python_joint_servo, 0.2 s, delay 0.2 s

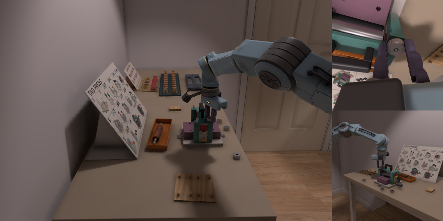R joints -15 65 -40 54 14 86 52, 741 -2 121, 0 2 -100, -99 11 0, 24. Torso joints 582. Base. Camera 127 605 529, 76 -51 -41, -57 -82 -3
arm.servo_j([-0.259, 1.138, -0.703, 0.946, 0.249, 1.493, 0.913])
arm.gripper.move(0.024)
torso.move(0.582)
base.move(0.000, 0.000, 0.000)

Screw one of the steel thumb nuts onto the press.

arm.servo_j([-0.327, 1.201, -0.948, 0.977, 0.430, 1.592, 1.682])
arm.gripper.move(0.000)
torso.move(0.581)
